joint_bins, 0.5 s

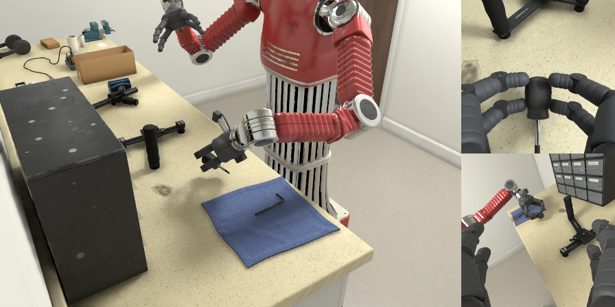R joints 36 32 -10 127 85 -70 95, 468 -77 270, 34 91 -25, 85 -41 -33, 126, tips 18 -74 147, 18 74 147, -18 74 147, -18 -74 147. L joints 43 45 -19 75 -85 88 -157, 589 325 57, 20 -73 -65, -96 -27 0, 20, tips 18 18 130, 18 -18 130, -18 -21 132, -18 21 132. Torso joints 456. Camera 1020 1176 666, -43 -73 -53, -85 52 -3

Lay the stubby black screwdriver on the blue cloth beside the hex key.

128 128 128 128 128 128 128 255 128 128 128 128 128 128 128 128 128 128 128 128 129 130 129 130 129 127 133 41 128 128 128 128 128 128 128 131 127 128 125 127 128
